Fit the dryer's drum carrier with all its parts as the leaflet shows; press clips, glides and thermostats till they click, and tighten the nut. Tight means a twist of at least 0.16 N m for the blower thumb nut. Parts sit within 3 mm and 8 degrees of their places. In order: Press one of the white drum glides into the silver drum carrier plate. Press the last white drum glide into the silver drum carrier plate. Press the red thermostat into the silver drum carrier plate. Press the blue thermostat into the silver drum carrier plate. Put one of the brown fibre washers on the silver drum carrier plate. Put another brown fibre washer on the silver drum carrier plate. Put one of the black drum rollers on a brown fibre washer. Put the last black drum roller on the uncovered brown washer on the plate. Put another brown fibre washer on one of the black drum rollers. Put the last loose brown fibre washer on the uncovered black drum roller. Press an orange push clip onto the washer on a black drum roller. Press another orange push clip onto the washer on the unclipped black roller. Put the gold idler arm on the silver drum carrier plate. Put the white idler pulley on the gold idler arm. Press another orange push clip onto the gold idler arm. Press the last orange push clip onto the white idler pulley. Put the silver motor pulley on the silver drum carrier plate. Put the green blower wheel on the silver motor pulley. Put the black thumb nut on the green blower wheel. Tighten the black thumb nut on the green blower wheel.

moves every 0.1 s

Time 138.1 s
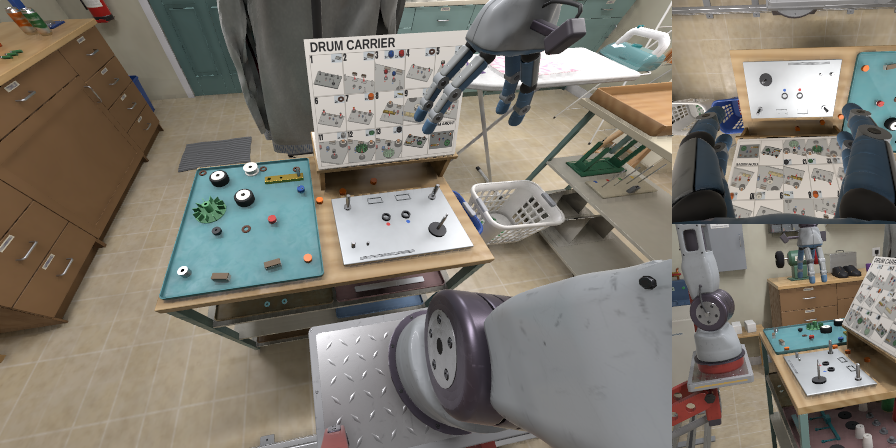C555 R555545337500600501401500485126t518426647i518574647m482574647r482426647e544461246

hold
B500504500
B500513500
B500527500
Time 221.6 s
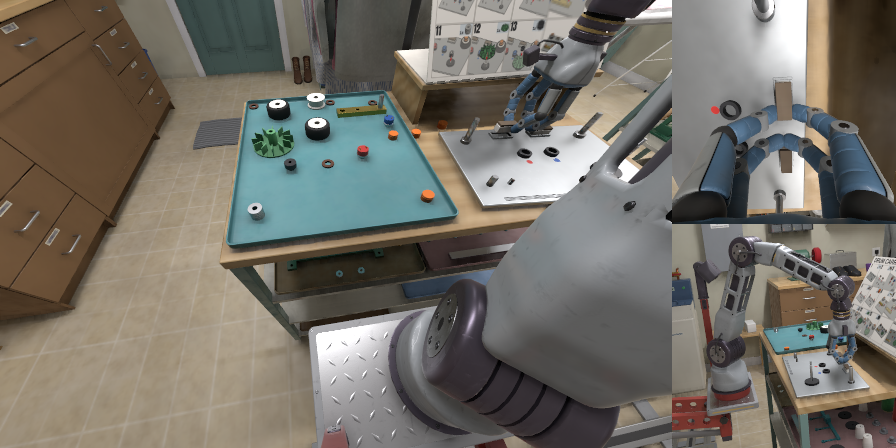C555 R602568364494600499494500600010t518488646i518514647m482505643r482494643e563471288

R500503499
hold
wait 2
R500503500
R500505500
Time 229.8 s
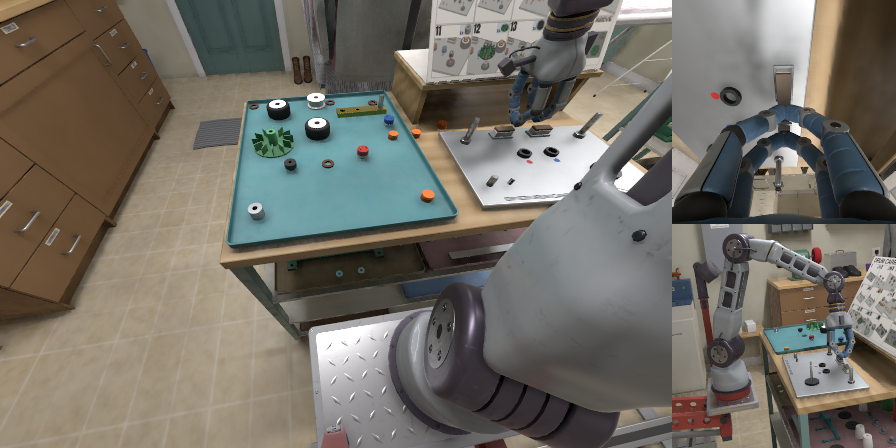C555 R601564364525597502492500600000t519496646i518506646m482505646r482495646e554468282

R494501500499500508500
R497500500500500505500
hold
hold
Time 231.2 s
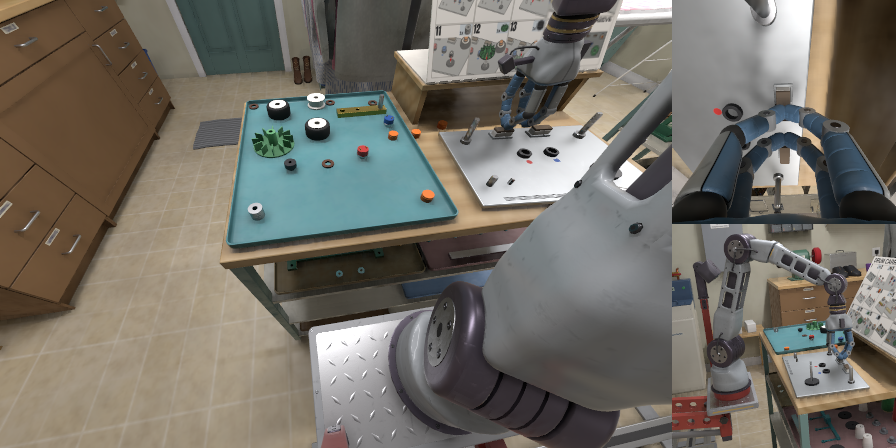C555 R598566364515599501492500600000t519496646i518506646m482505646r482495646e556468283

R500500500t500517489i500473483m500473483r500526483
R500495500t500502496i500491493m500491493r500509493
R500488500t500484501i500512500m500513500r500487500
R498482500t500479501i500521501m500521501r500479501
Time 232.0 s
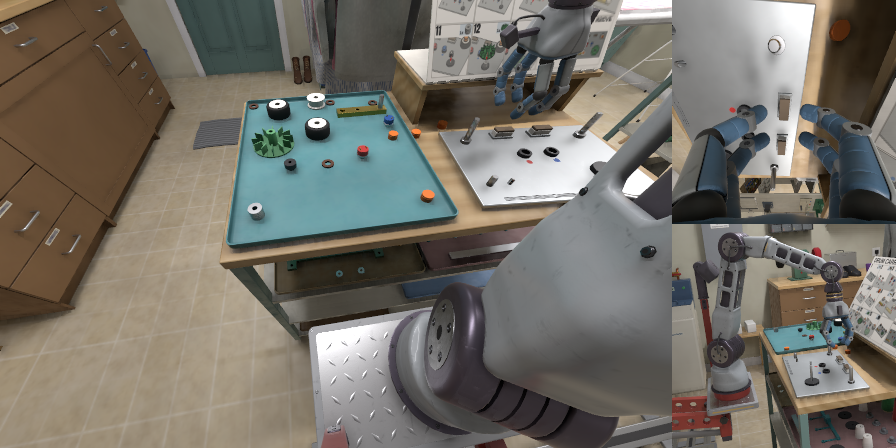C555 R589555363513599503481500598036t519474646i518526646m482526647r482474647e552466277

R448491492499482503500
R447493493499482503500
R446495492499482503500
R446498492498481503500
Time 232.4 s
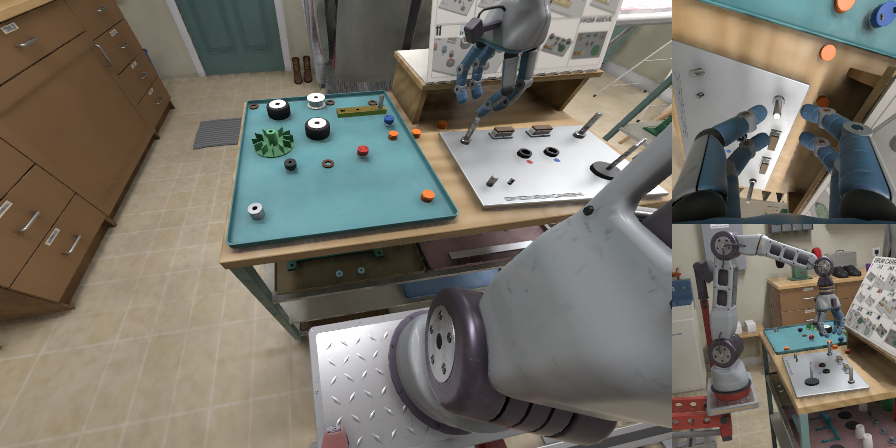C555 R570553360510599504460500592036t519474646i518526646m482526647r482474647e546465269

R446501492498481503500
R446503492498481503500
R446505492499482503500
R446508492498482503500
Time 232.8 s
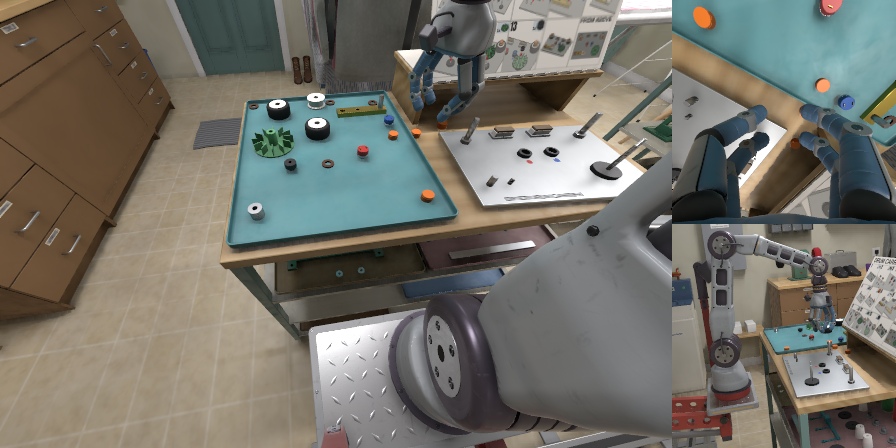C555 R545555356506600504435501576036t519474646i518526646m482526647r482474647e543464264

R447511493498482503500
R447513493498482503500
R450515493498483503500
R454515493497484503500
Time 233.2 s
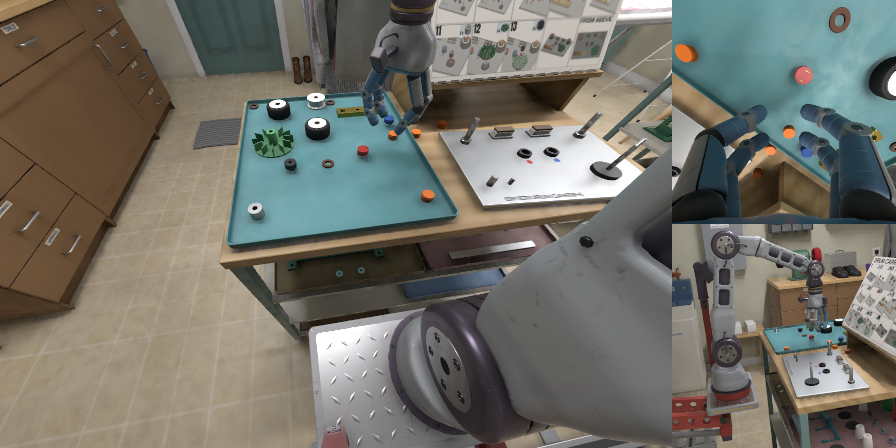C555 R526559354502600502420501560036t519474646i518526646m482526647r482474647e541464266

R464512495498487502500
R474508496499491502500
R487504498
hold
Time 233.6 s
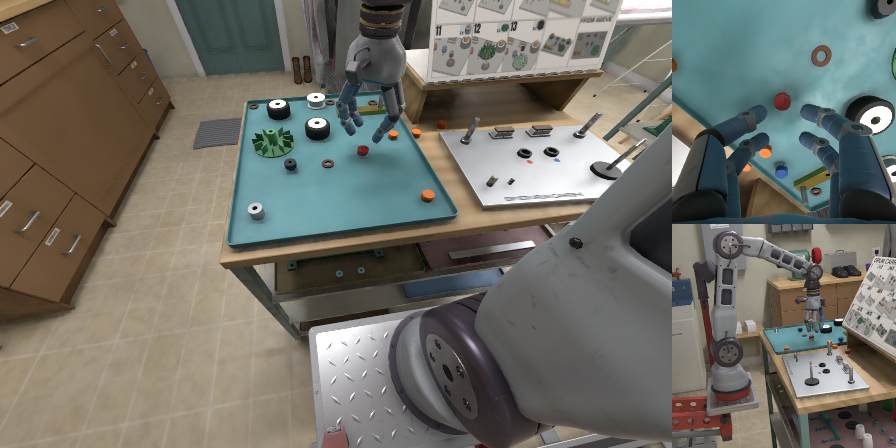C555 R515563352500600500412500548036t519474646i518526646m482526647r482474647e539464268

R500500500500500500500
R500500500
hold
R500506500
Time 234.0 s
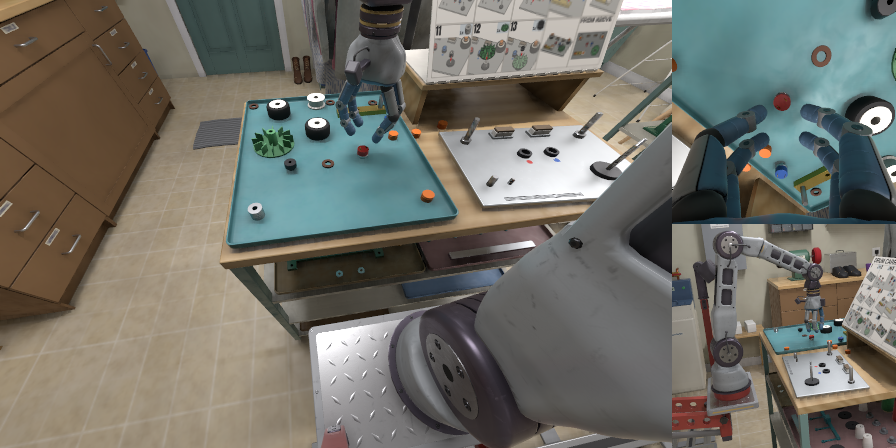C555 R515563352500600500412500548036t519474646i518526646m482526647r482474647e539465268

R501515500
R502521499
R502520499
R501514499
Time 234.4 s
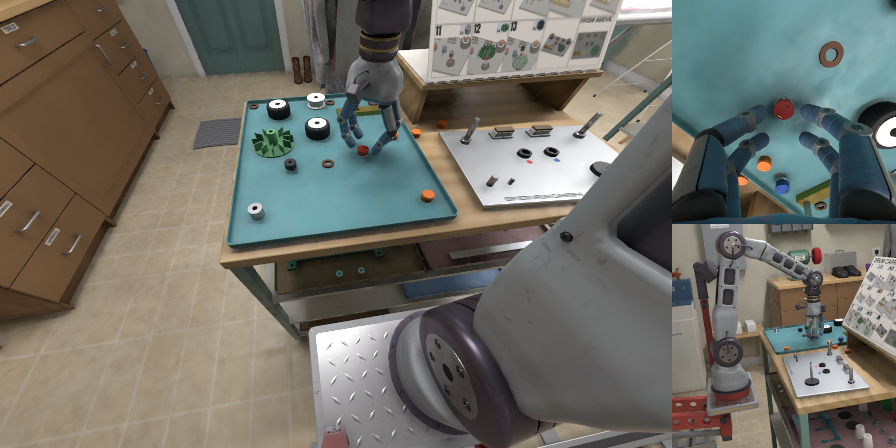C555 R515571352500600500412500548036t519474646i518526646m482526647r482474647e538465271

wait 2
R500500500
hold
Rt500502500i500499500m500497500r500502500
Rt500505500i500495500m500494500r500505500
Rt500508500i500492500r500509500
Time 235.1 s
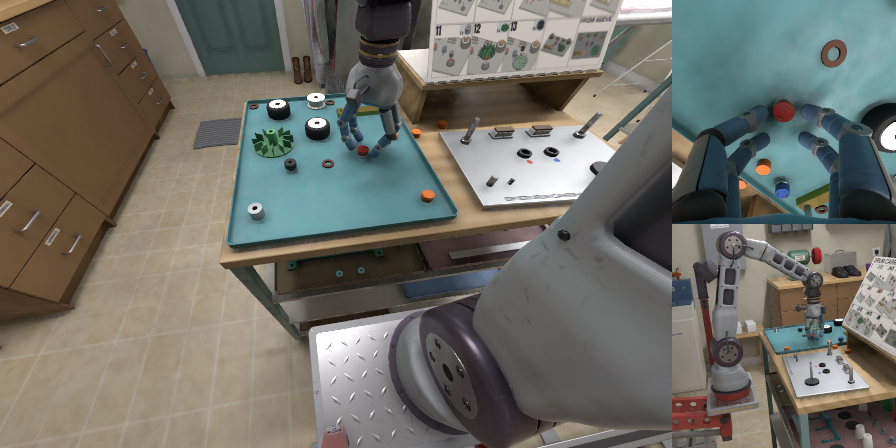C555 R515571352500600500412500548033t519476646i518525646m482524647r482475647e538465271

Rt500505500i500490500m500494500r500505500
Rt500505500i500495500m500494500r500505500
Rt500502500i500498500m500498500r500502500
Rt500506498i500494497m500493497r500508497
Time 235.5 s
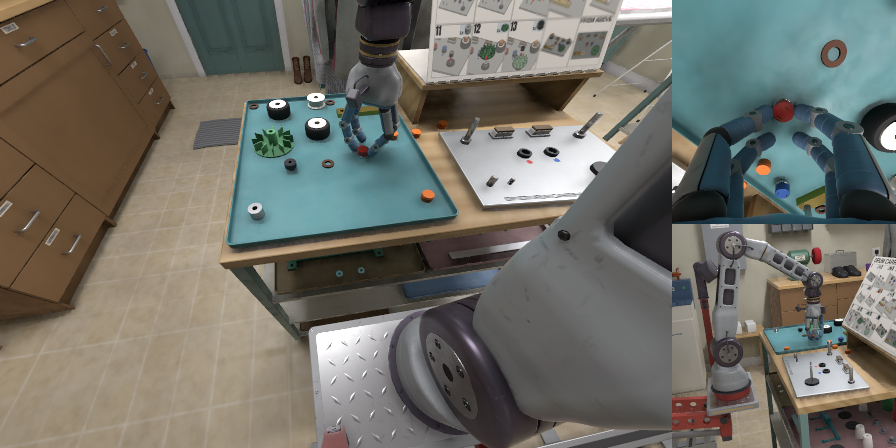C555 R515571352500600500412500548022t519481647i518519647m482517647r482482647e538465271

Rt500510496i500486494m500487494r500514494
Rt500514494i500480492m500482492r500518492
Rt500513495i500481493r500513495
Rt500514495i500480493r500508497
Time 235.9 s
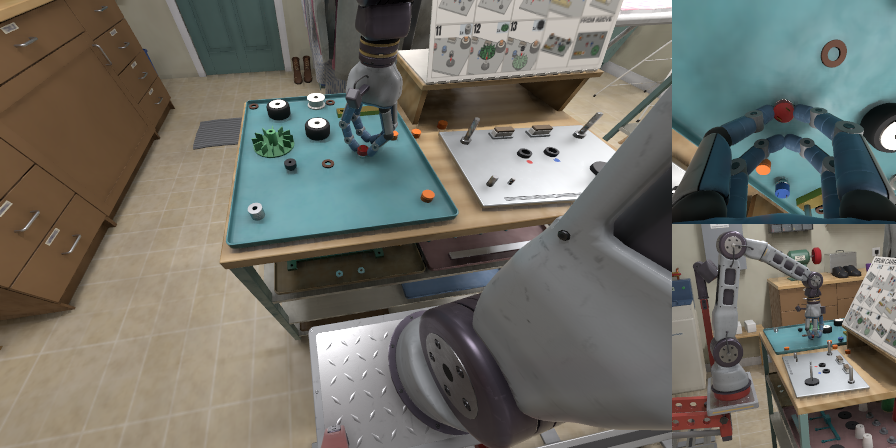C555 R515571352500600500412500548018t519483646i518517646m482506642r482494642e538465271

hold
R500498500m500492497
R500492500i500480492
R501486500500501500500
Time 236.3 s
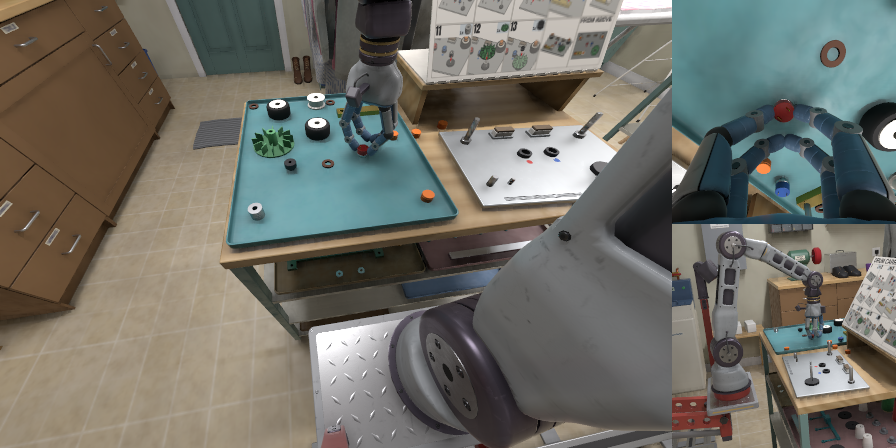C555 R515570352500600500412500548018t519483646i518517646m482506642r482494642e538465271

R506486499500508500500
R513490499500517500500
R521492498500526500500
R526492497500531500500
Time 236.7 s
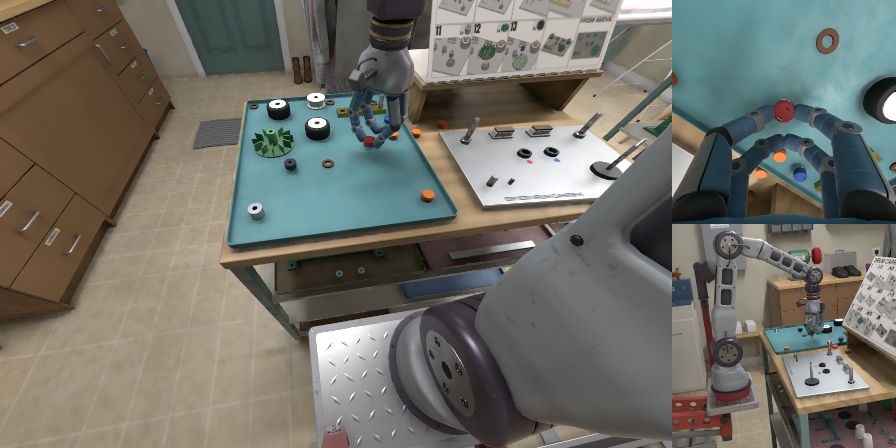C555 R519566351500600500421500561018t519483646i518517646m482506642r482494642e540464267

R528492497500534500500
R529492497500534500500t500513495i500481492m500493497r500507497
R529492497500535499500
R528492497500535499500
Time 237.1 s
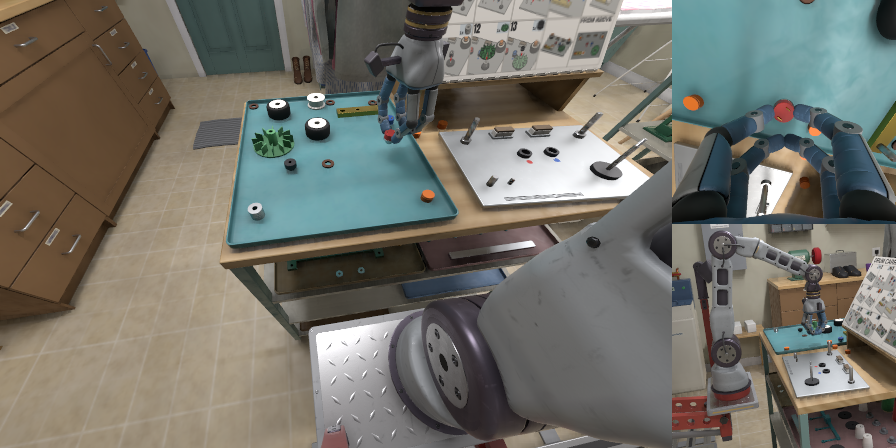C555 R532562350500600500464500593018t519483646i518517646m482506643r482494642e542464263

R528493498500534499500
R528494498500534500500
R528495497500534500500
R528495497500535499500
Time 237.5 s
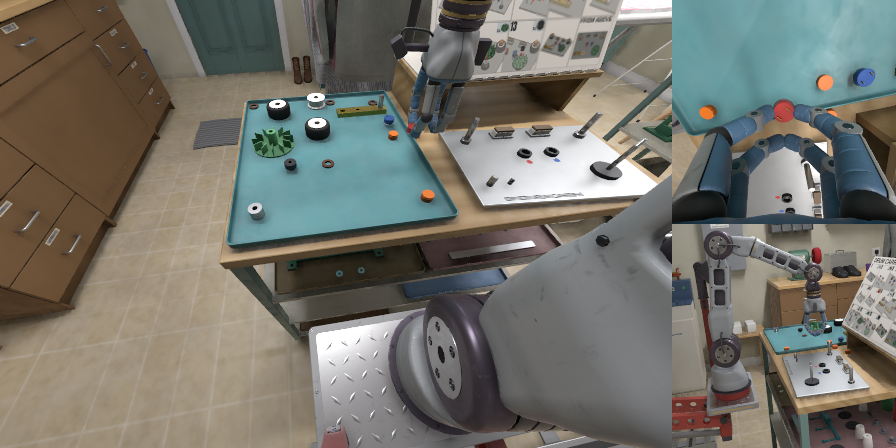C555 R543560349499600500511500599018t519483646i518517646m482506643r482494642e543464261

R528496497499535499500
R528497497500534499500
R529498497500534499500
R529498497500534499500
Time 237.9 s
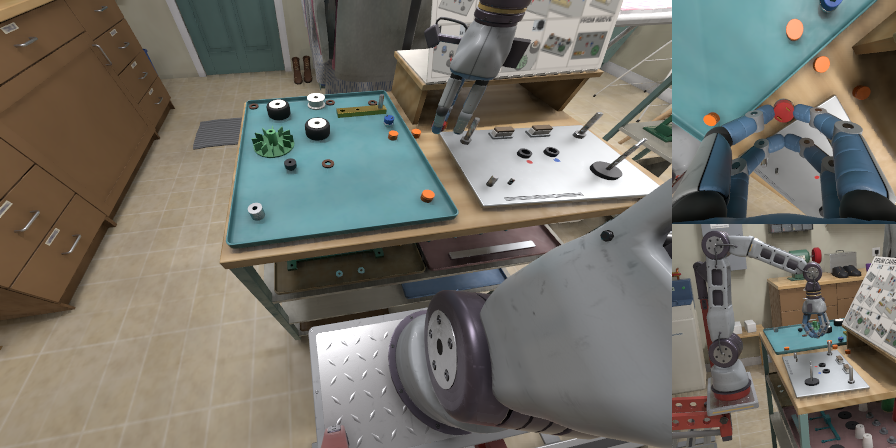C555 R555558347500600500557500582018t519483646i518517646m482506643r482494642e544464260

R528499498500535500500
R528500497500535500500
R528502497500534499500
R528502497500534499500
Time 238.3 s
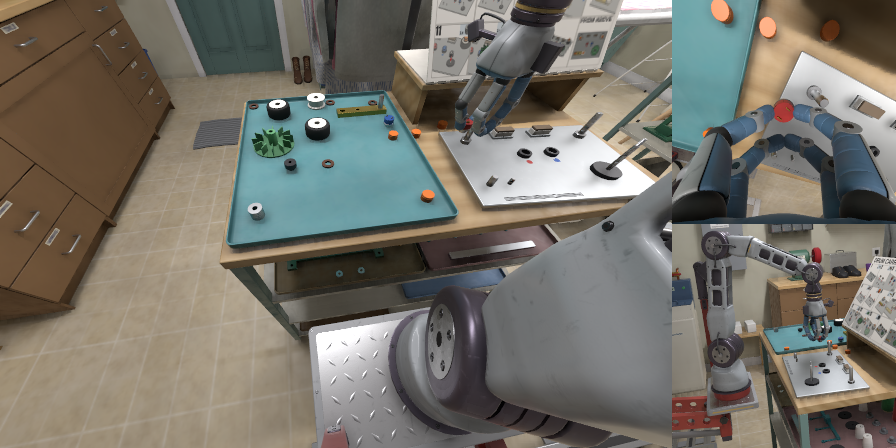C555 R566558346500600500589500546018t519483646i518517646m482506643r482494642e545464261

R528503497500534499500
R529504497500535499500
R528505497499535499500
R528504497500534499500
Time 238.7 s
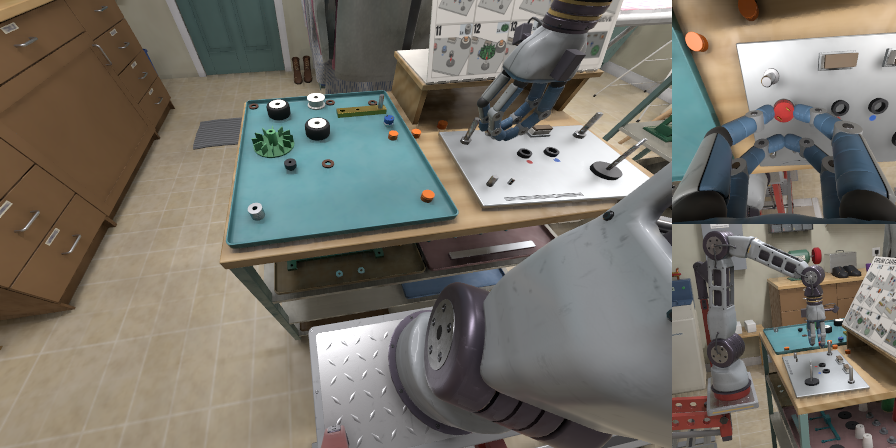C555 R578560345500600500600500498018t519483646i518517646m482506643r482494642e547464263

R528505498500534499500
R528505498500534500500
R527506498500533500500
R526505497500531499500
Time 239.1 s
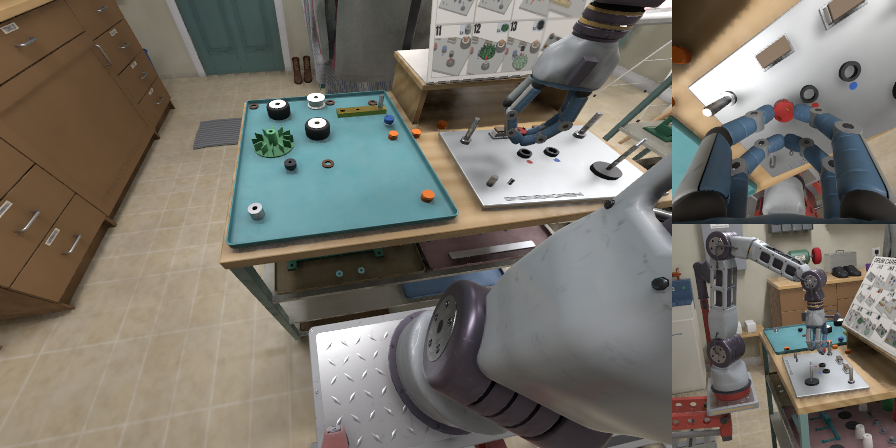C555 R589562344499600500588501453018t519483646i518517646m482506643r482494642e550464266

R520505497500525499500
R514504498500518499500
R507501499500509499500
hold
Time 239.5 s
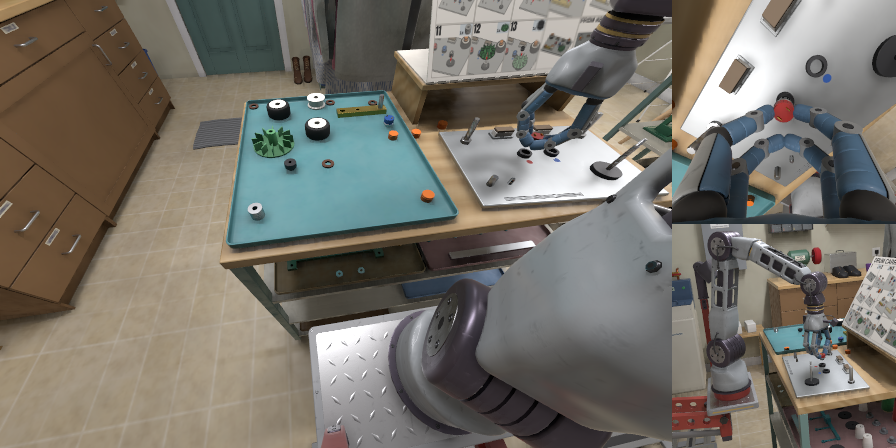C555 R595563343500600500572500431018t519483646i518517646m482506643r482494642e552465268

R500500500500500500500
hold
hold
R500506500
R500511499
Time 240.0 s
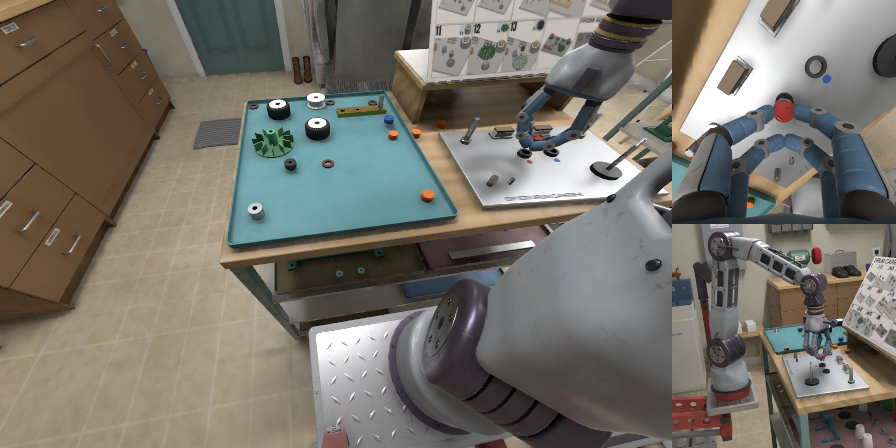C555 R595564343500600500572500430018t519483646i518517646m482506643r482494642e552465269

R499512499
R499509499
R500508500
R500508500
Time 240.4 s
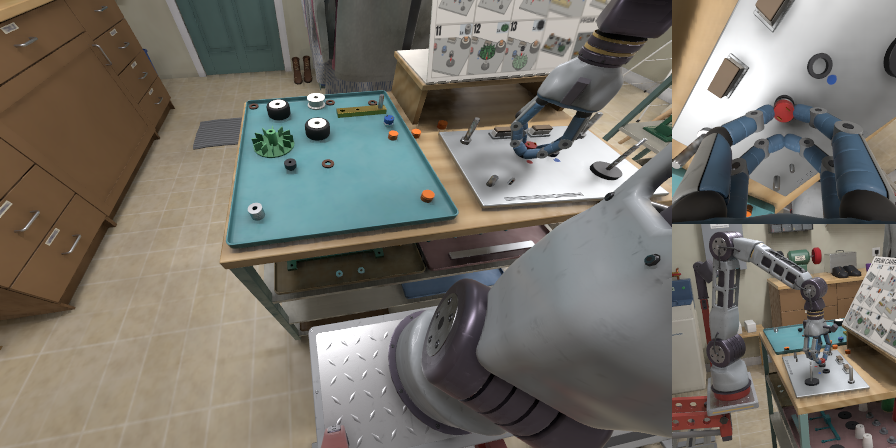C555 R595569343500600500572500431018t519483646i518517646m482506643r482494642e553465270

R500508500
R500507500
hold
hold
R499503500499500501500
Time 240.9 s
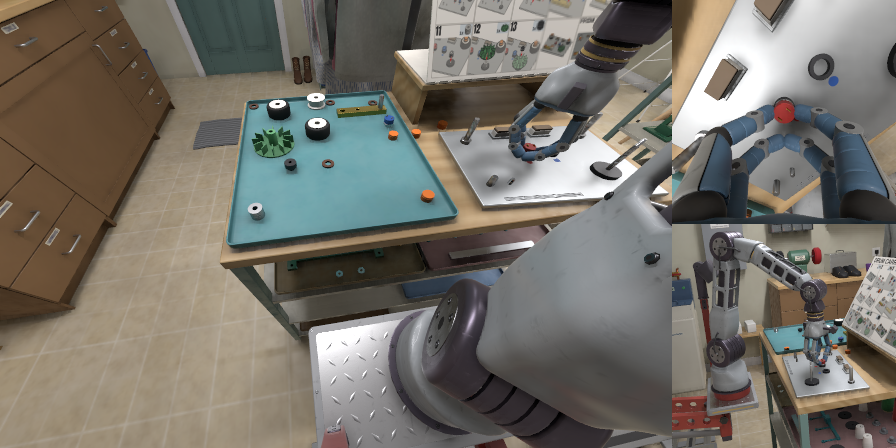C555 R595570343501600501572500431018t519484646i518518646m482506643r482494642e553465270

R499501500
hold
R500501500
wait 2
Rt500510497i500485495m500494498r500506498
R499500500t500503499i500495499m500498499r500502499
Rt500499500i500501500m500501500r500499500
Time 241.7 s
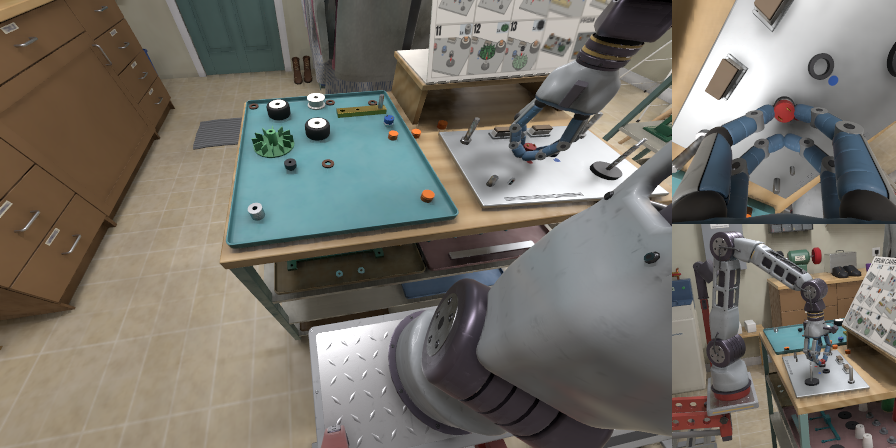C555 R595569343500600500572500430020t519483646i518519646m482506643r482493643e553465270

hold
Rt500499500m500501500r500499500
R500499500t500499500i500500499m500501500r500499500
R500493500t500497500i500502500m500503500r500497500
R499486500500499500500t500493500i500507500m500511502r500489502
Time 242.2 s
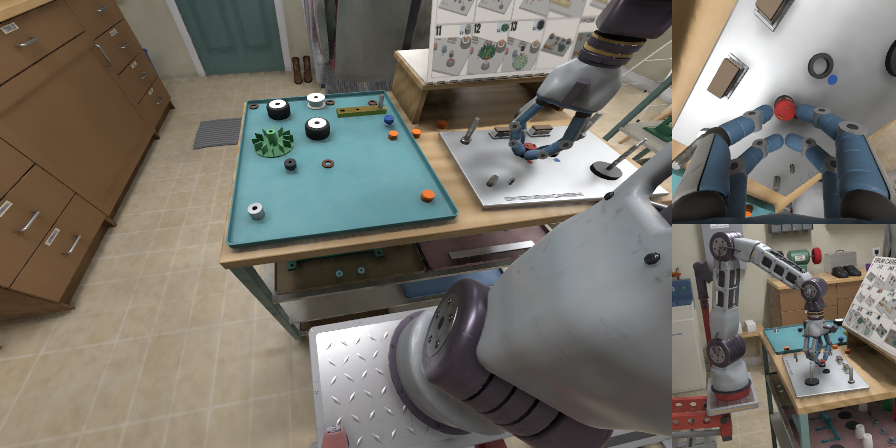C555 R595568343500600500572500431025t519480646i518521646m482509643r482491643e553465270

R493479503501495499500t500493500i500508500m500515503r500486503
R485476506501489498500i500505500m500513503r500487503
R474477510501479497500i500501500m500509502r500491502
R466480513500470496500i500499500
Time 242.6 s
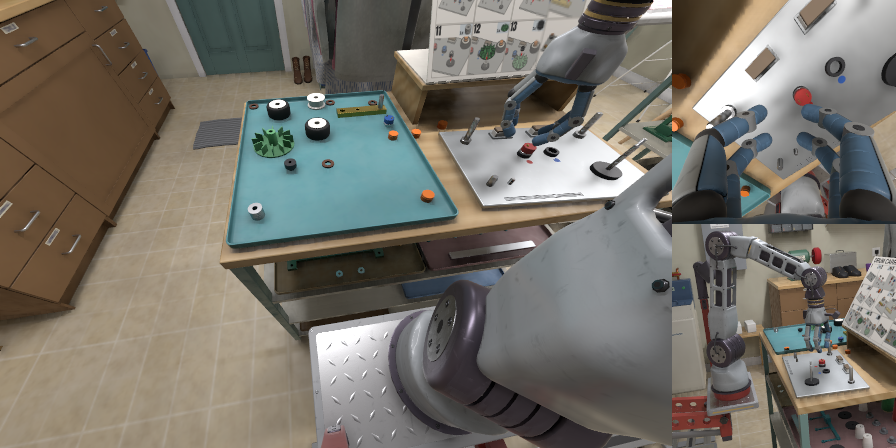C555 R588559346503600501585498447037t519474646i518527646m482524646r482476646e549464266

R463484514499466496500m500503500
R464486514498465496500r500498500
R466489514497465497500m500501500
R467490513496466497500
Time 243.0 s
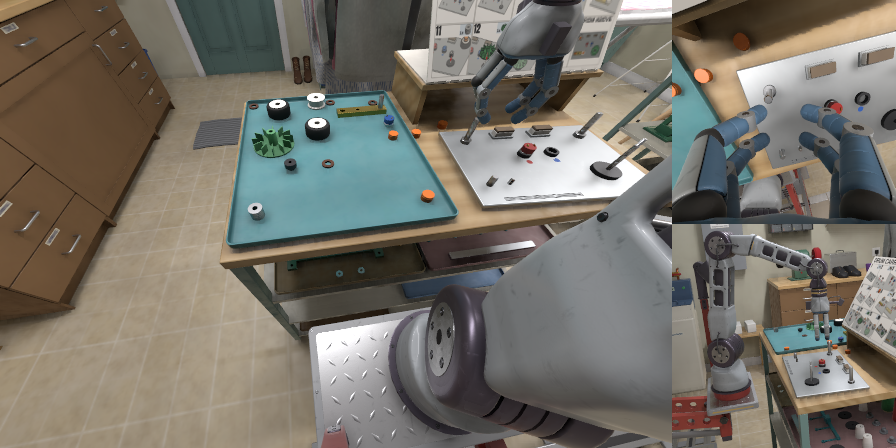C555 R573553352509600501599491494037t519474646i518527646m482526646r482474646e546464264

R469492513496466496500
R469493512495466496500
R468495513495466497500
R468496513494466497500
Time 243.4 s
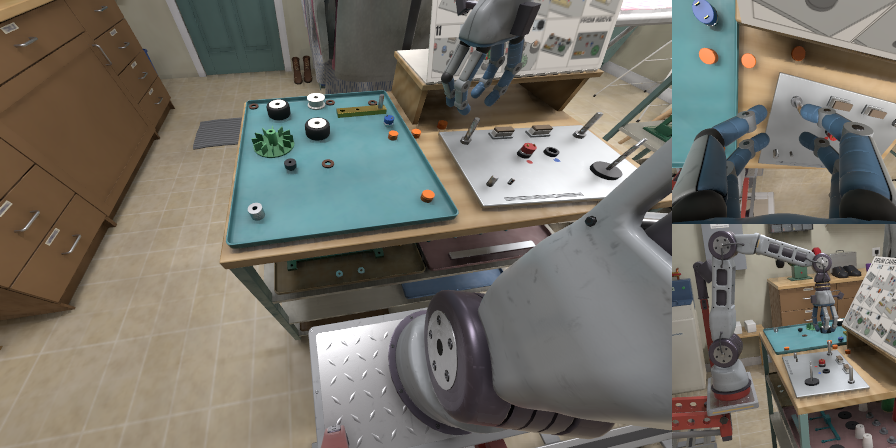C555 R561550357515599499590487541037t519474646i518527646m482526646r482474646e544464266

R468497512494466496500
R467498513493466496500
R466500514492466496500
R465501516492466496500
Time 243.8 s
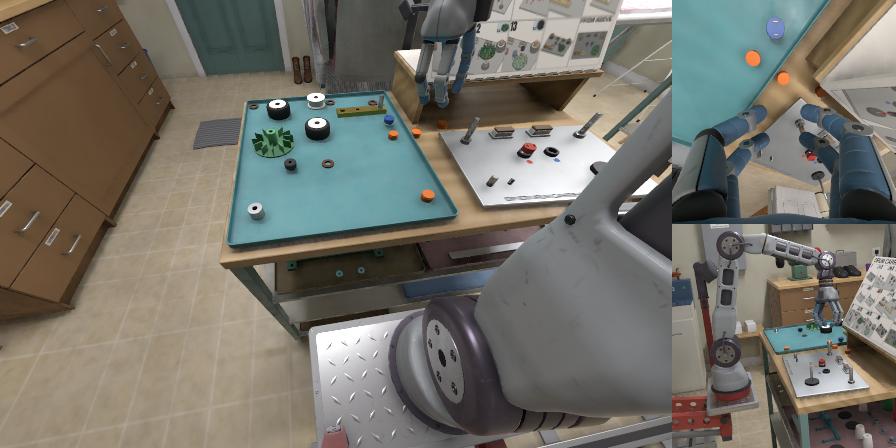C555 R549550361521598498564488576037t519474646i518527646m482526646r482474646e542465272

R464501519492466496500
R464504524492467496500
R469512531491471496500
R476519535491476496500
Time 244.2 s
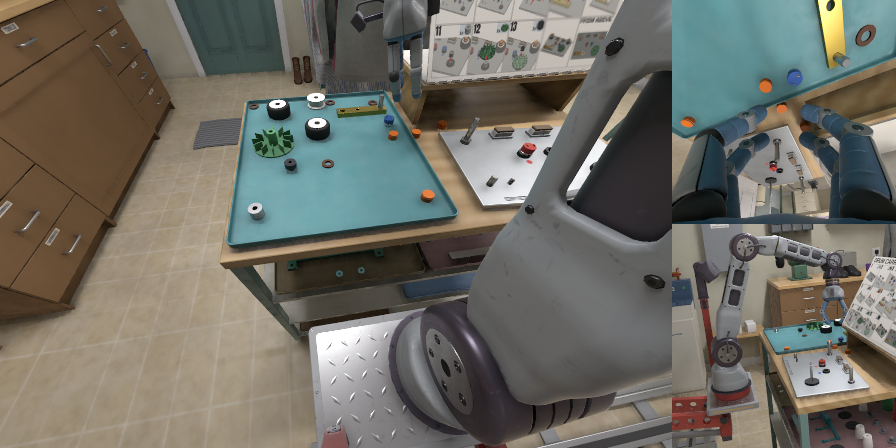C555 R534553373529596497519497598037t519474646i518526646m482526646r482474646e537468283

R486523526494486498500
R494522512
R499513503
R500506501501500500500
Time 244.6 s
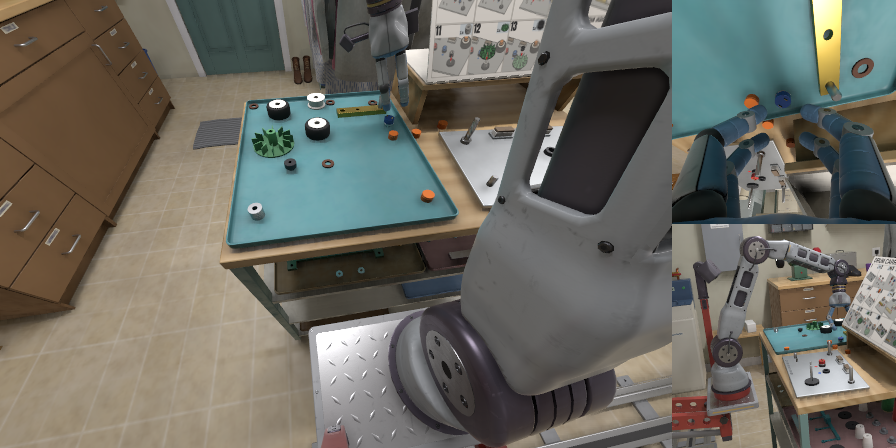C555 R531560378531595496511501599037t519474646i518526646m482526646r482474646e534472293

hold
hold
hold
R504512499
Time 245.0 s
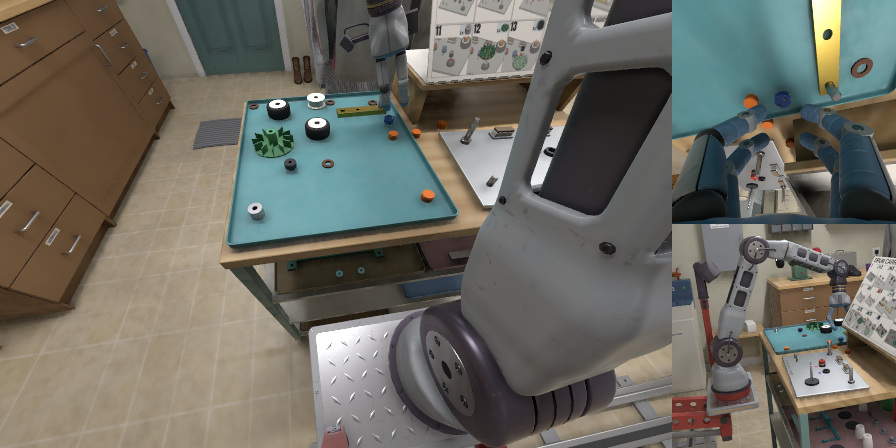C555 R532560378531595497511500599037t519474646i518526646m482526646r482474646e534471293

R507523498
R508526497
R506520498
R504511499
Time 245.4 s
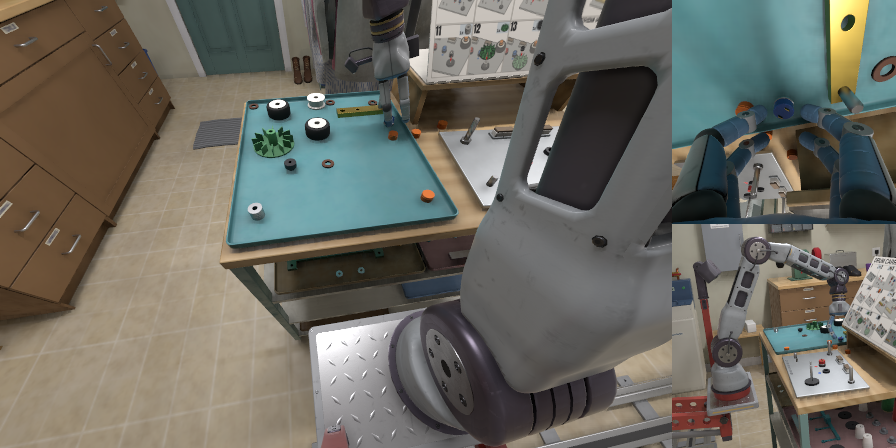C555 R534569377531595497511500599037t519474646i518526646m482526646r482474646e534472295

hold
R500500500
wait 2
Rt500503500i500498500m500497500r500503500
Rt500506500i500494500m500493500r500506500
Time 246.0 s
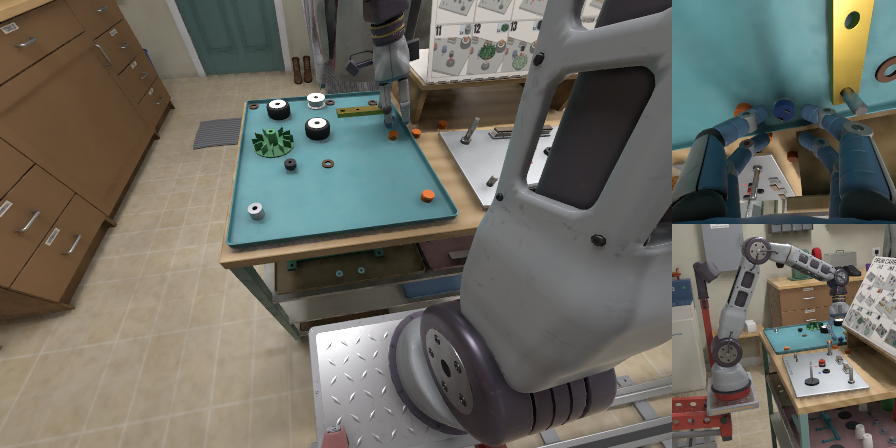C555 R535570377531595497511500599036t519475646i518526646m482525646r482474646e534472295

Rt500509500i500491500m500490500r500509500
Rt500504500i500491500m500495500r500504500
R499500500t500504500i500496500m500495500r500504500
Rm500497499
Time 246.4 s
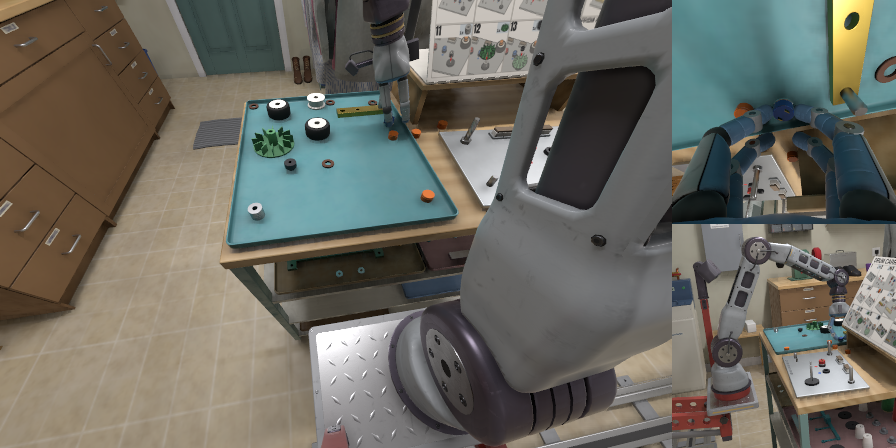C555 R534570377531595497511500599022t519481647i518519647m482517647r482482646e534472295

Rt500508497i500492497m500490496r500510497
Rt500512495i500484493m500484493r500516493
Rt500513494i500481492m500484493r500517493
Rt500513495i500480492m500488495
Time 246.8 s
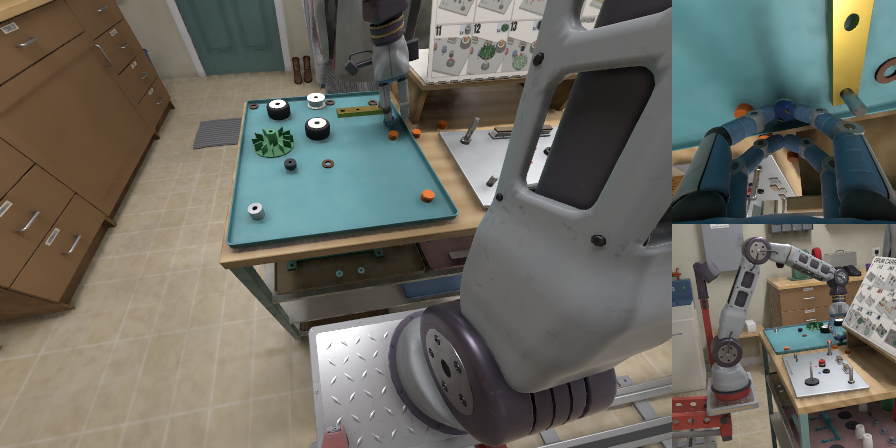C555 R534570377531595497511500599019t519484646i518518646m482505642r482493642e534472295

Rm500492497
hold
R500495500
R500488500
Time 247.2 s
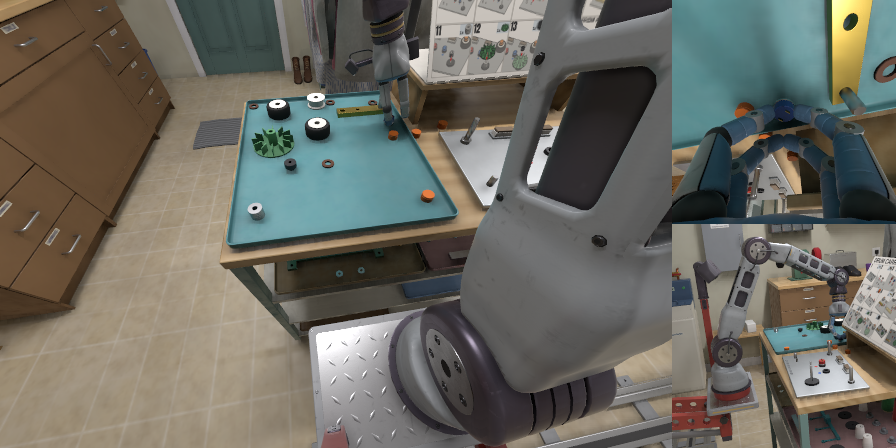C555 R534568377531595497511500599018t519483646i518518646m482505642r482493642e534472295

R495483497
R487482490
R487482483
R497481476499498501500
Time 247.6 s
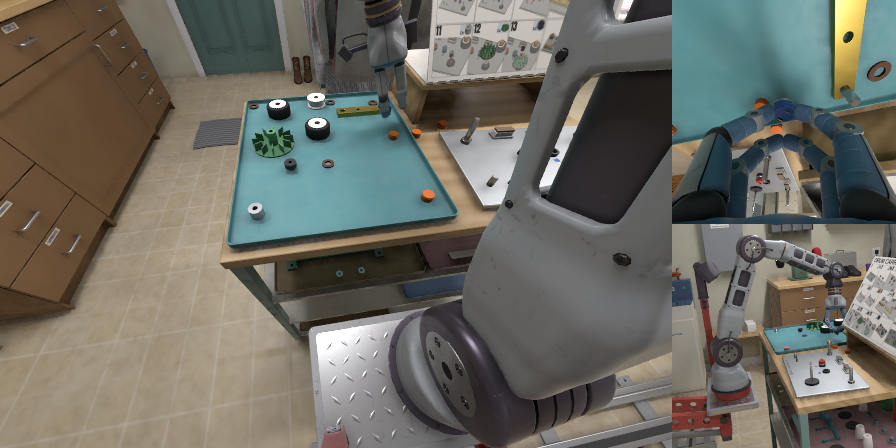C555 R531561372531595497511500599018t519483646i518518646m482505642r482493642e534470290

R514482474499495503500
R533484475500493504500
R545488477500490505500
R549491477500488505500
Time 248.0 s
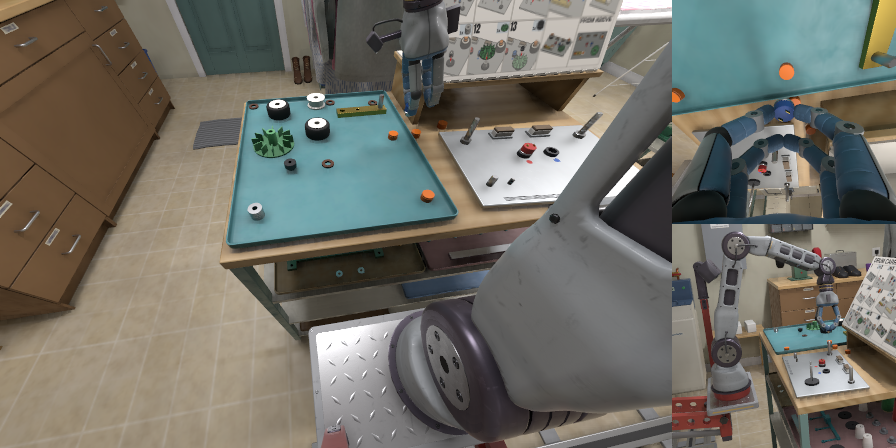C555 R544555362525597500499500600018t519483646i518518646m482505642r482493642e539466276

R549493477501486504500
R550494477502485503500
R550496478503484502500
R550498480503483500500
